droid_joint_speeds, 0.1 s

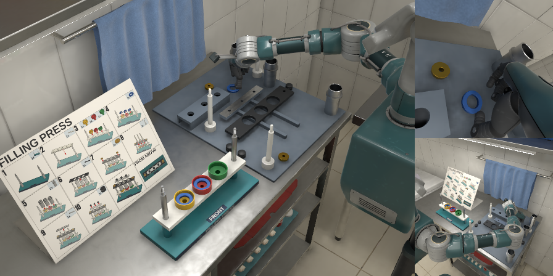R joints 82 41 -94 75 48 -72 85, 688 -277 39, 0 -1 -100, 76 -65 0, 29, tips 16 16 107, 16 78 108, 6 43 74, -10 40 66, -22 39 60. Torso joints 638. Base. Camera -121 808 1036, 48 -55 -68, -76 -65 -1

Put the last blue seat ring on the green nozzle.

[-0.10, -0.10, -0.01, -0.09, -0.07, 0.06, 0.07, 0.70, 0.000, 0.000, 0.000, 0.000, 0.000, 0.000, 0.000, 0.000, 0.000, 0.000, 0.000, 0.000, 0.000, 0.000, 0.000, -0.001, 0.000, 0.000, 0.00]
